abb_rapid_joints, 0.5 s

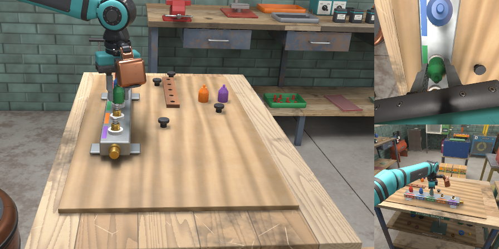R joints 11 2 100 0 78 60, 665 -112 88, 0 0 -100, 95 33 0, 31. Camera 788 -1309 525, 5 92 -40, 100 -4 5
MoveAbsJ [10.5,2.0,99.8,0.0,78.0,60.4], vmax, fine, tool0;
g_MoveTo 31.1;

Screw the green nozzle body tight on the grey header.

MoveAbsJ [10.5,2.1,99.6,0.0,78.2,131.0], vmax, fine, tool0;
g_MoveTo 25.8;
